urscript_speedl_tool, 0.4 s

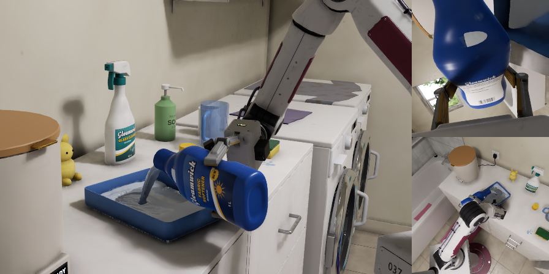R 30 351 940, -38 26 -89, 15 97 21, 101. Camera 1322, 1 26 96, 100 -3 0

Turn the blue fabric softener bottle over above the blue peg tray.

speedl(in_tool([0.001, -0.003, 0.005, 0.05, 0.02, 0.11]), a=5)
rq_move(93)
